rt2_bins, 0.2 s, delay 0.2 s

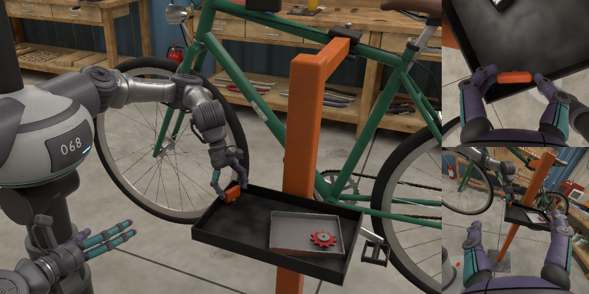R 313 -152 163, 10 99 -7, 90 -6 42, 83, tips 0 -50 96, 8 49 97, -8 49 97. L 355 205 36, 38 -13 -91, -44 -90 -6, 45, tips 0 29 96, 8 -28 97, -8 -28 97. Camera 685 -530 560, -39 80 -46, 90 43 -1

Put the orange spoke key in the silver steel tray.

0 128 128 128 128 128 128 0 128 128 128 128 128 128 128 128 128 128 128 129 128 128 128 150 128 124 127 128 129 127 128 129 127
